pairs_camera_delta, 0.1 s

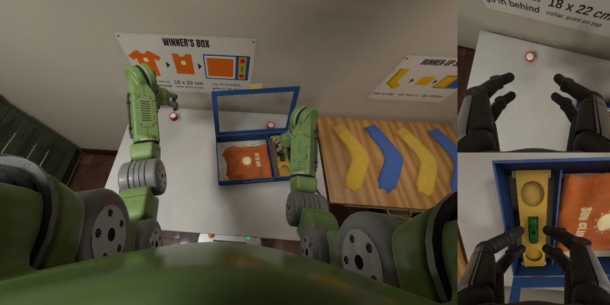R 260 -8 871, 0 44 90, -100 7 -4, 29, tips 18 -23 146, 18 23 146, -18 22 147, -18 -22 146. L -280 -204 818, -5 8 100, 99 -12 6, 64, tips 18 40 147, 18 -40 146, -18 -40 147, -18 40 147. Base. Camera 871, 0 -44 -90

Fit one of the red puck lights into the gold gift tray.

R: position x=+1 y=+0 z=+0 rotation rx=-0.1 ry=-0.3 rz=-0.7 grip=+1 thumb thumb_x=+0 thumb_y=-1 thumb_z=+0 index index_x=+0 index_y=+1 index_z=+0 middle middle_x=+0 middle_y=+1 middle_z=+0 ring ring_x=+0 ring_y=-1 ring_z=+0 | L: position x=+0 y=+0 z=+0 grip=+1 thumb thumb_x=+0 thumb_y=-1 thumb_z=+0 index index_x=+0 index_y=+0 index_z=+0 middle middle_x=+0 middle_y=+0 middle_z=+0 ring ring_x=+0 ring_y=+0 ring_z=+0 | base forward=+0 left=+0 turn_left=+0.0
